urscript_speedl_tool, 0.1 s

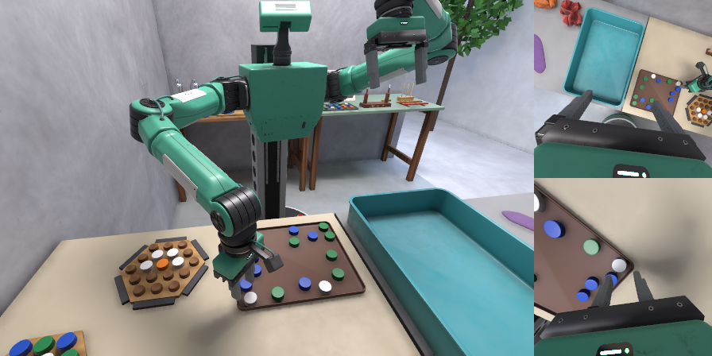R -57 476 354, 0 100 1, -53 1 -85, 39. L 289 83 576, 13 92 -36, -96 3 -27, 110. Base. Camera 1313, 0 50 87, 100 1 0

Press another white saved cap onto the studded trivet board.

speedl(in_tool([0.037, -0.009, 0.039, 0.00, 0.00, 0.00]), a=5) # right
rq_move(166) # right
speedl(in_tool([0.000, 0.000, 0.000, 0.00, 0.00, 0.00]), a=5) # left
rq_move(0) # left
set_base([0.000, 0.000, 0.00])
